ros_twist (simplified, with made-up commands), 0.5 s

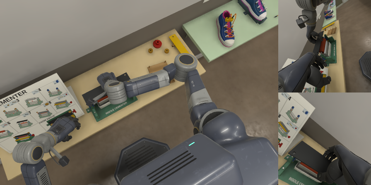R 482 7 1017, 0 0 -100, 100 1 0, 53, tips 15 12 124, 21 80 125, 4 80 125, -12 80 122, -28 76 109. L 362 222 1040, 0 0 -100, -51 86 0, 34, tips 15 -22 125, 21 -71 126, 4 -71 126, -12 -72 122, -27 -74 109. Base. Camera 140 46 1908, 26 -18 -95, -49 -87 2

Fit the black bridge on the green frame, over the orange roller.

right_twist: {linear: {x: 0.000, y: 0.000, z: -0.019}, angular: {x: 0.01, y: 0.01, z: 0.00}}
right_gripper: {position: 0.038}
right_thumb: {thumb_x: 0.000, thumb_y: 0.000, thumb_z: 0.000}
right_index: {index_x: 0.000, index_y: 0.000, index_z: 0.000}
right_middle: {middle_x: 0.000, middle_y: 0.000, middle_z: 0.000}
right_ring: {ring_x: 0.000, ring_y: 0.000, ring_z: 0.000}
right_little: {little_x: 0.000, little_y: 0.000, little_z: 0.000}
left_twist: {linear: {x: 0.000, y: 0.000, z: 0.000}, angular: {x: 0.00, y: 0.00, z: 0.00}}
left_gripper: {position: 0.034}
left_thumb: {thumb_x: 0.000, thumb_y: 0.000, thumb_z: 0.000}
left_index: {index_x: 0.000, index_y: 0.000, index_z: 0.000}
left_middle: {middle_x: 0.000, middle_y: 0.000, middle_z: 0.000}
left_ring: {ring_x: 0.000, ring_y: 0.000, ring_z: 0.000}
left_little: {little_x: 0.000, little_y: 0.000, little_z: 0.000}
cmd_vel: {linear: {x: 0.000, y: 0.000}, angular: {z: 0.000}}
